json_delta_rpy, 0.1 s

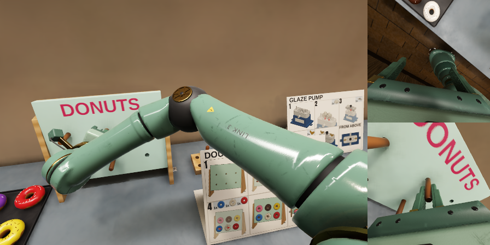R 631 -76 258, 82 -47 -33, 1 -56 83, 15. L 338 310 320, 0 0 -100, 0 -100 0, 110. Base. Head -34 36. Camera 126 -48 628, 67 -45 -59, -56 -83 0

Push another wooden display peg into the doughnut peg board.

{"right": {"position": {"x": 2.2, "y": -0.9, "z": -0.8}, "grip": 0.00}}
